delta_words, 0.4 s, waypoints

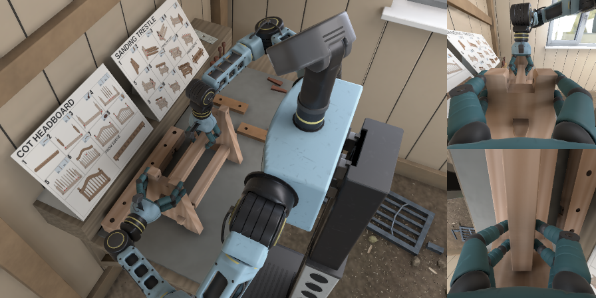R -70 1021 813, 0 100 0, -90 0 44, 29, tips 18 -22 130, 19 23 131, -19 23 131, -19 -22 130. L -176 950 600, 45 0 89, 89 0 -45, 93, tips 19 53 131, 19 -56 132, -19 -63 131, -19 60 132. Base. Camera 1201, 0 80 60, 100 0 0

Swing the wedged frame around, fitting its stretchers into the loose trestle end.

R left 12 up 5 near 26 tipaway 0 close 15t500529487i500455471m500455471r500543471 L down 3 tipaway 1 close 15t500461498i500559491m500546502r500449500 B500500500
